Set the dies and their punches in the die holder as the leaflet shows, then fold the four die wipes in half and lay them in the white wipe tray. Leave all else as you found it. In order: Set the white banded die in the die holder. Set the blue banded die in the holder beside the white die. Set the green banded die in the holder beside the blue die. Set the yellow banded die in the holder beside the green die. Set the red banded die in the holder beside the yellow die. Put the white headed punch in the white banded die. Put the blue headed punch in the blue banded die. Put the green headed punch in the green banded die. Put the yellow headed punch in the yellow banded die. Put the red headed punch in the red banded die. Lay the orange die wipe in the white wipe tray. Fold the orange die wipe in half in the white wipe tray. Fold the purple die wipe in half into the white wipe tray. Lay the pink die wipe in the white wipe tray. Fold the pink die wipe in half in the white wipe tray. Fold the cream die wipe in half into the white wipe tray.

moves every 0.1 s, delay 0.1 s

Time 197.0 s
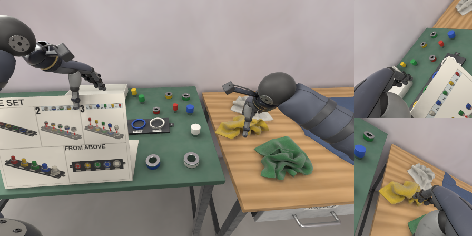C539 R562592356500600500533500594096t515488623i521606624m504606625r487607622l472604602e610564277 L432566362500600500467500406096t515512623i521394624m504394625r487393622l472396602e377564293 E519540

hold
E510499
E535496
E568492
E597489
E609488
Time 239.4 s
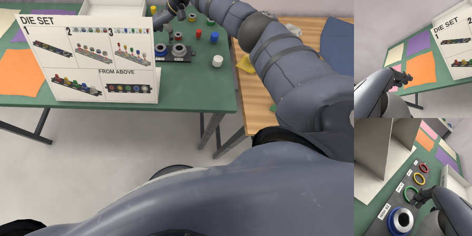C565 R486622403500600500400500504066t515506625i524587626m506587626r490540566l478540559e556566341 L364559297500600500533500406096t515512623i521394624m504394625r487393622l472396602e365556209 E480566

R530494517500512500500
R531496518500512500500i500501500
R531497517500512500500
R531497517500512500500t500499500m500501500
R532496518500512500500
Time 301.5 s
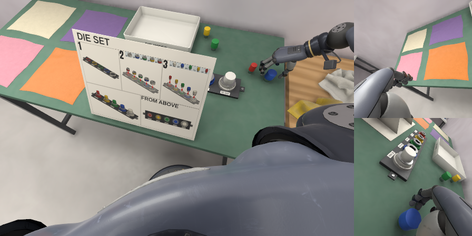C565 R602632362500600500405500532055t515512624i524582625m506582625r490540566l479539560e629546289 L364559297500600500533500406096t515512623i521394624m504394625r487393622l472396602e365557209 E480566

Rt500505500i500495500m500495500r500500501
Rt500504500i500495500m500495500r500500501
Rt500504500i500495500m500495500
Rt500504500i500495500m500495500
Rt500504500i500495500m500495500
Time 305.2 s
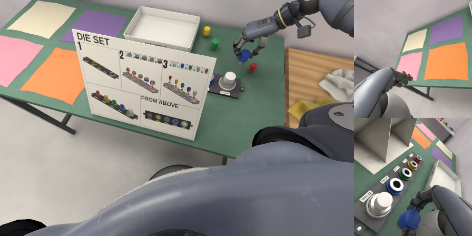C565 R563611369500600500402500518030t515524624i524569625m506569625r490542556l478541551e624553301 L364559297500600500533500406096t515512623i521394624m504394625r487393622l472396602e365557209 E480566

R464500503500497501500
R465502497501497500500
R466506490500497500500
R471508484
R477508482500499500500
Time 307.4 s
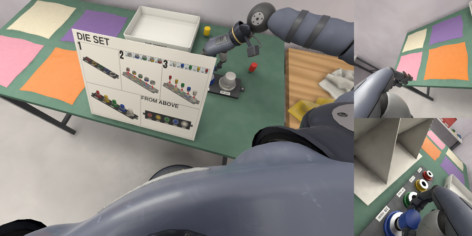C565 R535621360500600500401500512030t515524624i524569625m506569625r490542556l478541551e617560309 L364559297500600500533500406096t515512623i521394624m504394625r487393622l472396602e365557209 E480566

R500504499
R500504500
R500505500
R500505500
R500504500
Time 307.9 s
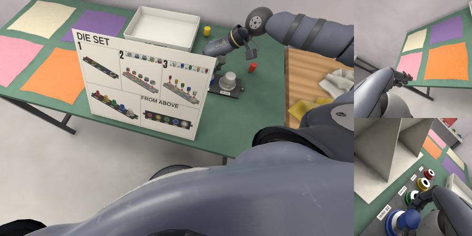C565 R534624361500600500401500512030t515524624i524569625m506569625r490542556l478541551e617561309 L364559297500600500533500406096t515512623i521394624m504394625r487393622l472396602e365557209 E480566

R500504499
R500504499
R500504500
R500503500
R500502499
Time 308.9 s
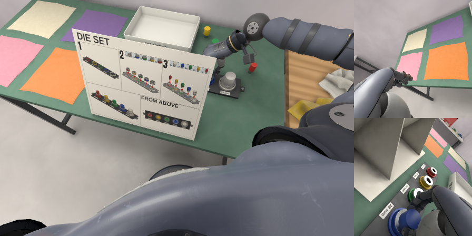C565 R534627361500600500401500512030t516524624i524569625m506569625r490543556l478541551e616562310 L364559297500600500533500406096t515512623i521394624m504394625r487393622l472396602e365557209 E480566

Rt500502500i500499500m500499500
Rt499499500i500501500m500501500
Rt500498500i500502500m500503500
Rt500497500i500504500m500504500
Rt500494500i499506500m500506500r500499502l500499501
Rt500490500i499510500m500509500r500498504l501497503
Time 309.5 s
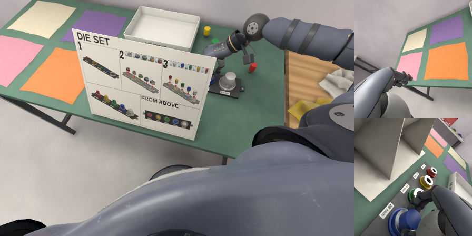C565 R534628361500600500401500512037t516520624i524572626m506573626r490543556l478541551e616562310 L364559297500600500533500406096t515512623i521394624m504394625r487393622l472396602e365557209 E480566

Rt500492500l500498505
Rt500496500r500499506
Rl500500503
Rl500501503
Rr500500502l500501503
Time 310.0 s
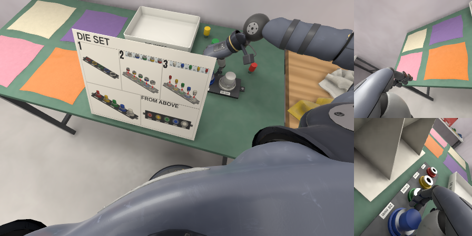C565 R534628361500600500401500512054t515512624i523581626m506581626r490541563l478539556e616562310 L364559297500600500533500406096t515512623i521394624m504394625r487393622l472396602e365557209 E480566

Rr500500502l501500502
Rr500500502l501500501
Rr500500502l501500501
Rl500500501
hold
R500499500
R500497500
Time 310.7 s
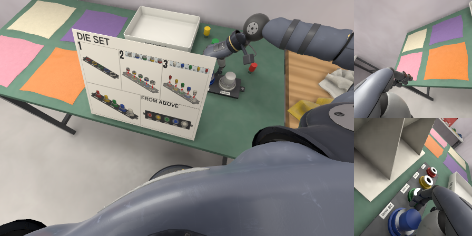C565 R534628361500600500401500512054t515512624i523581626m506581626r490541566l479539560e616562310 L364559297500600500533500406096t515512623i521394624m504394625r487393622l472396602e365557209 E480566

R500493500
R500488500
R501483501
R502478503
R503478511500501500500
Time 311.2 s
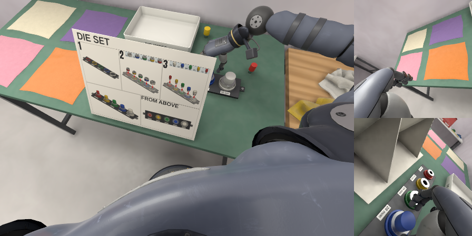C565 R535620361500600500401500512054t515512624i523581626m506581626r490541566l479539560e617560309 L364559297500600500533500406096t515512623i521394624m504394625r487393622l472396602e365557209 E480566

R505485523500505500500
R508492532500508500500e493499509
R509498536500509500500e491500511
R509500537500508500500
R510500536500508500500
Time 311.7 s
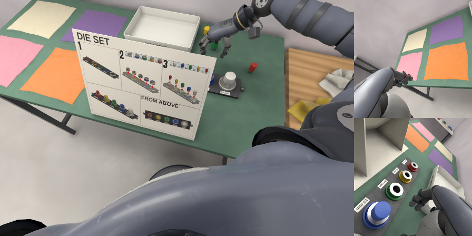C565 R539616378500600500403500525054t515512624i523581626m506581626r490541566l479539560e613560314 L364559297500600500533500406096t515512623i521394624m504394625r487393622l472396602e365557209 E480566

R509499536500509500500
R509500537500509500500
R509501537501508500500
R509500537501508499500
R509503535501508499500
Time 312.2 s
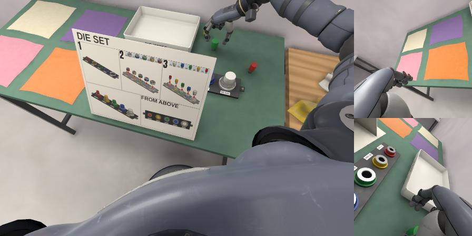C565 R544616398500600499408500540054t515512624i523581626m506581626r490541566l479539560e604563322 L364559297500600500533500406096t515512623i521394624m504394625r487393622l472396602e365557209 E480566

R508512530501507500500
R506520523501506500500
R504525512
R502525504
R500520500e496505501
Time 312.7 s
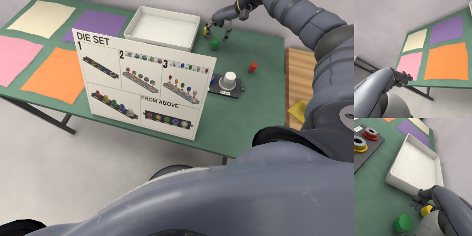C565 R547626409500600500412500547054t515512624i523581626m506581626r490541566l479539560e597568326 L364559297500600500533500406096t515512623i521394624m504394625r487393622l472396602e365557209 E480566

R500515499
R500510500
R500506500
R500502500
hold
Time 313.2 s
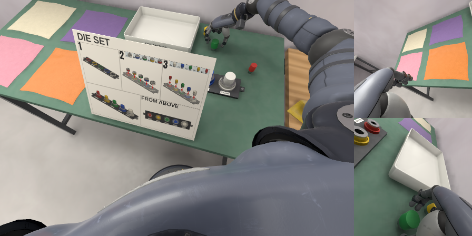C565 R547632409500600500412500547054t515512624i523581626m506581626r490541566l479539560e596569327 L364560297500600500533500406096t515512623i521394624m504394625r487393622l472396602e365557209 E480566

hold
Rt500503500i500498500m501497500
Rt500505500i500495500m501495500
Rm500495500
Rt500505500i500495500m500494500
Rt500504500i500495500m500494500
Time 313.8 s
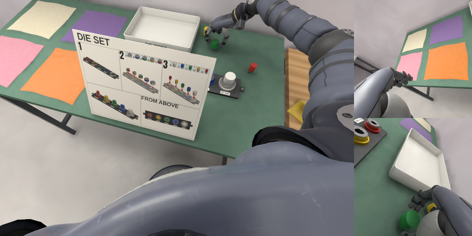C565 R547632409500600500412500547044t515517624i523576626m506575626r490541566l479539560e596569327 L364560297500600500533500406096t515512623i521394624m504394625r487393622l472396602e365557209 E480566

Rt500504500i500494500m500494500
Rt499504500i500494500m500494500
Rt499504500i500494500m500494500
Rt500504500i500494500m500499500
Rt500505500i500494500
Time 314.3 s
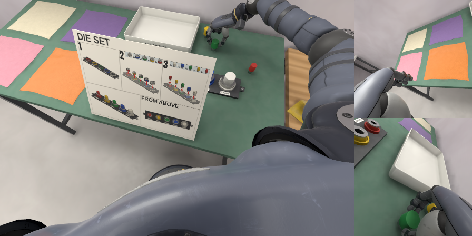C565 R547632409500600500412500547030t515523625i523568626m506568626r490541566l479539560e596569327 L364560297500600500533500406096t515512623i521394624m504394625r487393622l472396602e365557209 E480566

Rt500501500i500499500m500498500
Rt501507498i500496498m500493498r500500499l500500499
Rt501515496i499492497m500490497r500500497l500500497
Rt501517496i499491498l501500497
Ri499492498r500500497
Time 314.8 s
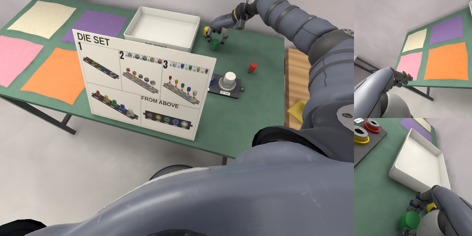C565 R547632409500600500412500547027t515525624i524566625m507567626r490541564l478539557e596569326 L364560297500600500533500406096t515512623i521394624m504394625r487393622l472396602e365557209 E480566

Rm499491497r500500497l501501498
Rl501500498
Rr500500497l500500498
Rt502516496r500500497l500500498
hold
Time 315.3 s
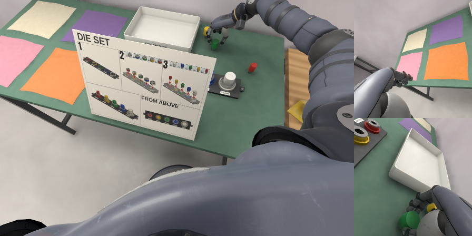C565 R547632409500600500412500547026t515525624i524565625m506567626r490540560l479540554e596569327 L364560297500600500533500406096t515512623i521394624m504394625r487393622l472396602e365557209 E480566

R500498500r500501497l500501498
R500495500
R500488500t502517496i498492498l500501498
R500481500t502519494i498491497m500490496r499501499
R499474499t502522494i498489497m500489496l500501499
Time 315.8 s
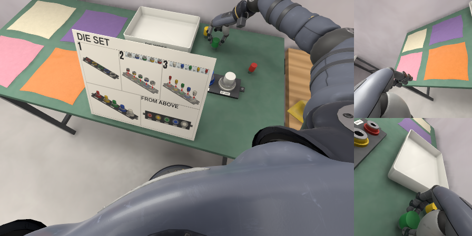C565 R547627408500600500412500547026t515525624i524566625m506567626r490541557l478541552e597568326 L364560297500600500533500406096t515512623i521394624m504394625r487393622l472396602e365557208 E480566

R497470497t502523493r499501499
R491473490500497500500m500488495r500501499
R482479481499492500500
R476488476499490500500
R474494474500490500500e504497498
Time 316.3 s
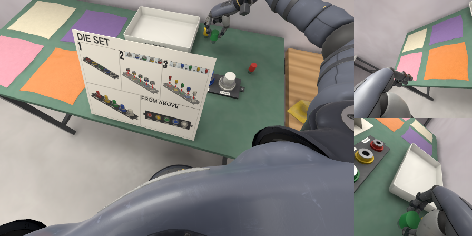C565 R540616401500600500408500539026t515525624i524565625m506567626r490543556l478542551e600564325 L364560297500600500533500406096t515512623i521394624m504394625r487393622l472396602e365557209 E480566

R474498473500489500500e503497499
R474498473500489500500
R474499472499490501500
R474499472499490501500
R476500471500491500500
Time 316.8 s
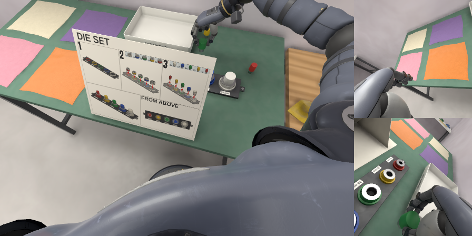C565 R526615386500600500402500520026t515525624i524565625m506567626r490543556l478542551e601564325 L364559297500600500533500406096t515512623i521394624m504394625r487393622l472396602e365557209 E480566

R478500469500492500500
R481501469499494500500
R485501471499495500500
R488501476500496500500
R491501481500497501500
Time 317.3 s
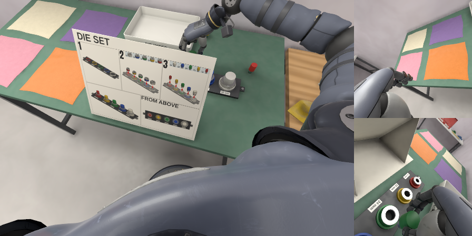C565 R516616371500600500400501508026t515525624i524565625m506567626r490543556l478542551e602565324 L364559297500600500533500406096t515512623i521394624m504394625r487393622l472396602e365557209 E480566

R494500487500498501500
R496500492
R498500496
R499499498
Rt501522493
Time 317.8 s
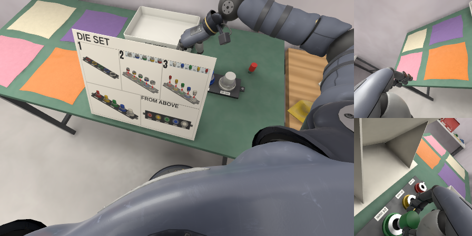C565 R514617367500600500400500507026t515525624i524565625m506567626r490543556l478542551e603565323 L364559297500600500533500406096t515512623i521394624m504394625r487393622l472396602e365557209 E480566

R500499500500499500500
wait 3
R500499499
R500500499
R500502499
R500504499e499499501
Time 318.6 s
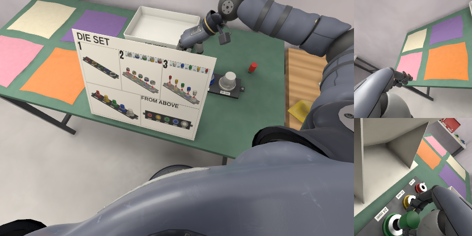C565 R514617367500600500400500506026t515525624i524565625m506567626r490543556l478542551e602565323 L364559297500600500533500406096t515512623i521394624m504394625r487393622l472396602e365557209 E480566

R499504499e499498501
R499504499
R500504499
R500505499
R500505500
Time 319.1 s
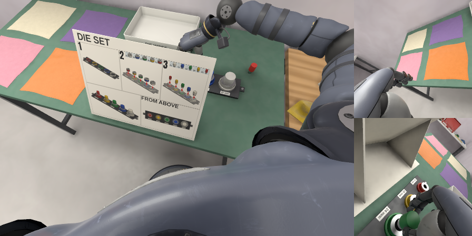C565 R513620366500600500400500506026t515525624i524565625m506567626r490543556l478542551e602566323 L364560297500600500533500406096t515512623i521394624m504394625r487393622l472396602e365557209 E480566

R500504500
R500504500
R500504500
R500504500
R500505499
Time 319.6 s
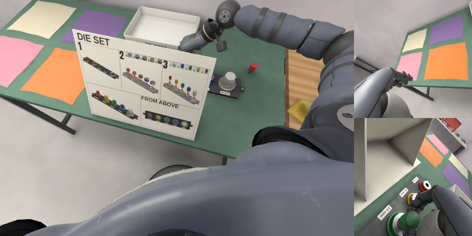C565 R513623367500600500400500506026t515525624i524565625m506567626r490543556l478542551e602567323 L364560297500600500533500406096t515512623i521394624m504394625r487393622l472396602e365557209 E480566

R500505499
R500504500
R500504500
R500504499
R500503499
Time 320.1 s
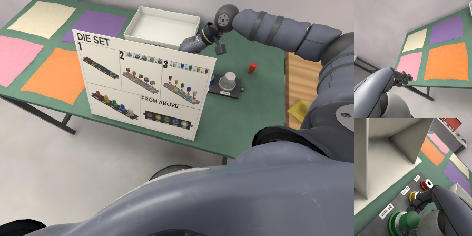C565 R513626366500600500400500506026t515525624i524565625m506567626r490543556l478542551e601568323 L364560297500600500533500406096t515512623i521394624m504394625r487393622l472396602e365557209 E480566

R500502500
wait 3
R500501500t501513497i499493498m500493497
Rt500502500i500499500m500499500
Rt500499500i500501500m500501500
Rt500498500i500503500m500502500
Rt500497500i500504500m500504500
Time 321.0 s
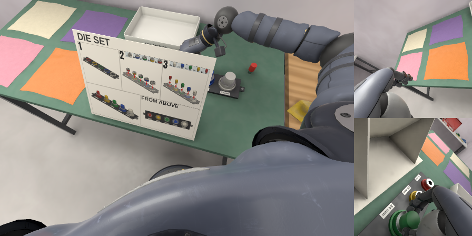C565 R513627367500600500400500506029t515523624i524567626m506568626r490543556l478542551e601569323 L364560297500600500533500406096t515512623i521394624m504394625r487393622l472396602e365557209 E480566

Rt500494500i500508500m500507500r500499501l500499501
Rt500490500i500511500m500511500r500497503l500500503
Rt500493500r500498506l501498505
Rm500505500r500499504l500499503
Rr500500503l501498505
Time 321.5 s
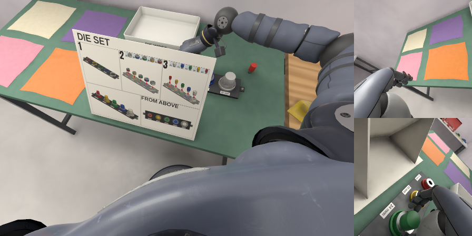C565 R513628367500600500400500506050t515514624i524579626m506579626r490540560l478540555e601569323 L364560297500600500533500406096t515512623i521394624m504394625r487393622l472396602e365557209 E480566

Rr500500502
Rl501499503
Rr500500502l500500502
Rr500500502
Rr500500502
Rr500500502
hold
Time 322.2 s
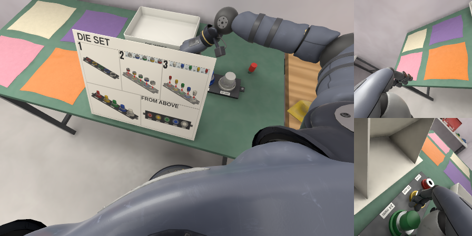C565 R513628367500600500400500506051t515514624i524579625m506580626r490540565l478539560e601569323 L364560297500600500533500406096t515512623i521394624m504394625r487393622l472396602e365557209 E480566

R500499500
R500497500
R500493500
R500488500
R501483501
R502478503
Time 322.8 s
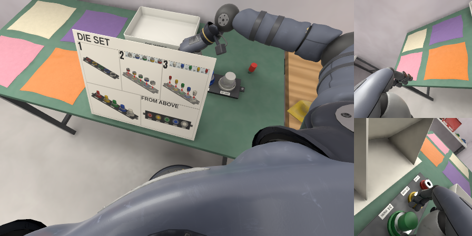C565 R513624367500600500400500506051t515514624i524579625m506580626r490540566l478539560e602567323 L364560297500600500533500406096t515512623i521394624m504394625r487393622l472396602e365557209 E480566

R505478509500503500500
R509484518500509500500
R513490525500514499500
R515495530500516499500
R516498534500516500500
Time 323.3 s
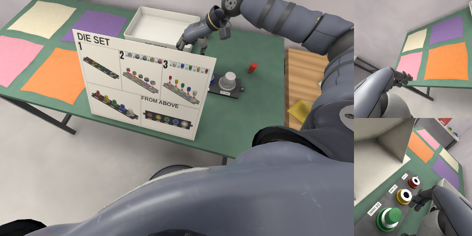C565 R518615376500600500402501521051t515514624i524579625m506580626r490540566l478539560e603564323 L364560297500600500533500406096t515512623i521394624m504394625r487393622l472396602e365557209 E480566

R515499534500516500500e498495503
R514499533501516500500
R514500533501516500500
R513501533500516500500
R513501533500516500500
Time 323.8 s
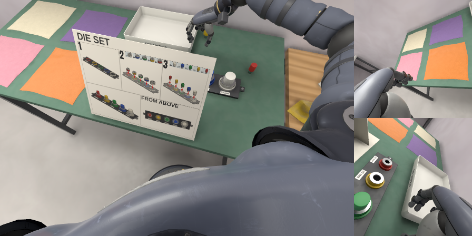C565 R526615394500600499413500550051t515514624i524579625m506580626r490540566l478539560e600563326 L364559297500600500533500406096t515512623i521394624m504394625r487393622l472396602e365557209 E480566

R513501533501516499500
R513501533501516499500
R512501533501516500500
R512501533501516500500
R512501533501516500500
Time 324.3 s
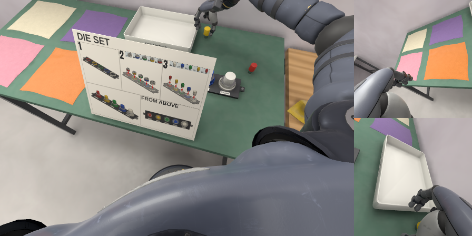C565 R533615413500600499433500574051t515514624i524579625m506580626r490540566l478539560e593563330 L364559297500600500533500406096t515512623i521394624m504394625r487393622l472396602e365557209 E480566

R513502533500516500500
R512505531500515499500
R509512526501513499500
R507519518501510500500
R504525509e488508503
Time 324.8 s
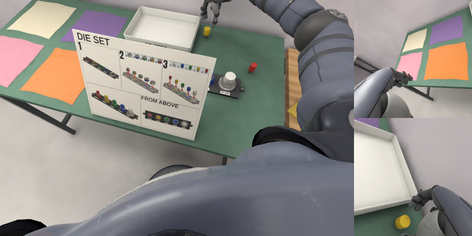C565 R540619429500600499455501589051t515514624i524579625m506580626r490540566l478539560e582565335 L364560297500600500533500406096t515512623i521394624m504394625r487393622l472396602e365557209 E480566

R501525503e492507501
R500522500
R500517499
R500510500
R500505500
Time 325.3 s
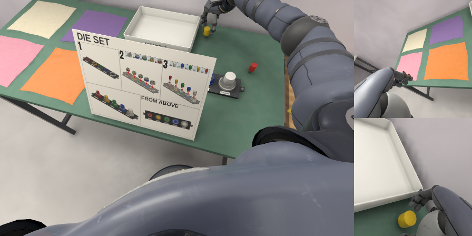C565 R540631430500600500457500590051t515514624i524579625m506580626r490540566l478539560e579568336 L364559297500600500533500406096t515512623i521394624m504394625r487393622l472396602e365557209 E480566

hold
hold
hold
R500500500t500502500i500499500m500499499
R498500499t501507500i499497500m500496499r500500499l501500499
Rt500503500i500496500r500500501l501500500
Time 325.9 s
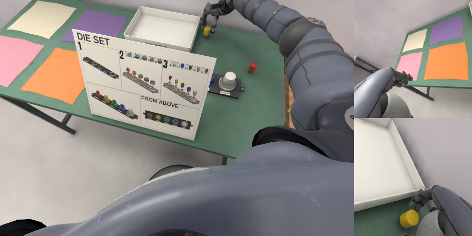C565 R540631430500600500457500590048t515516624i524578626m506579625r490540566l479539560e579569336 L364559297500600500533500406096t515512623i521394624m504394625r487393622l472396602e365557209 E480566

Rt500505500i500495500m500495500
Rt500504500i500495500m500496500r500500501
Rt500504500i500495500m500496500
Rt500504500i500495500m500496500
Rt500504500i500495500m500496500
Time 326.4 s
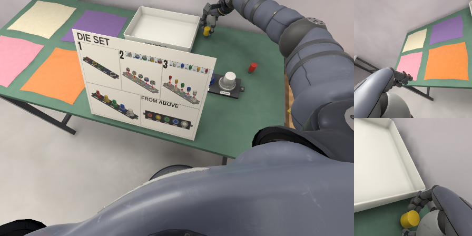C565 R540631430500600500457500590034t515522624i524571626m506572625r490540566l479539560e579569335 L364559297500600500533500406096t515512623i521394624m504394625r487393622l472396602e365557209 E480566

Rt500504500i500494500m500496500
Rt500504500i500494500m500496500
Rt500504500i500494500m500496500
Rt500504500i500501500m500496500
Rt500502499i500497499m500499500
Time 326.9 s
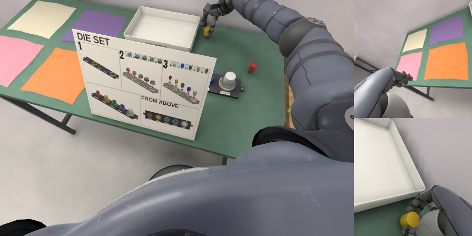C565 R540631430500600500457500590025t515526625i524565626m506567625r490540566l479539560e579569336 L364559297500600500533500406096t515512623i521394624m504394625r487393622l472396602e365557209 E480566

Rt500511497i499493498m500496498r500501498l500500499
Rt501518495i498488497m499492497r500500497l500500497
Rt501516496i498491498
Rt502516496i498491498r500500497
Ri499491497m500492497r500500497l501500498
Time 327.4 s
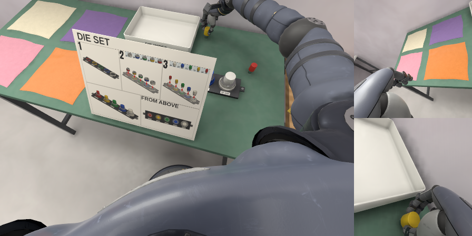C565 R540631430500600500457500590022t515528624i524564626m506567625r490540563l479539557e579569336 L364559297500600500533500406096t515512623i521394624m504394625r487393622l472396602e365557209 E480566

Rt502516495i499490497r500500497l501501498
Rr500500497l501501498
Rt502517495r500500497l500500498
R501497500t502518495m500491497l500500498
R500494500i498490497r500501497l500500498
R500487500t502519494l500501498
